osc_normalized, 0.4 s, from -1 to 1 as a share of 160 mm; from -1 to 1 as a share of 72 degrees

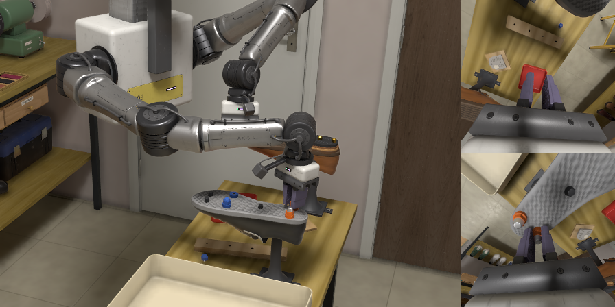R 691 -91 223, 0 0 -100, -99 13 0, 15. L 443 -21 271, 19 -19 -96, -71 -70 0, 18. Base. Camera 1585 -1257 1004, -63 66 -42, 72 70 3

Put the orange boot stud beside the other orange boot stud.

[0.002, 0.000, -0.001, 0.000, -0.003, -0.338, 0.37, 0.000, 0.000, 0.000, 0.000, 0.000, 0.000, 0.61, 0.000, 0.000, 0.000]
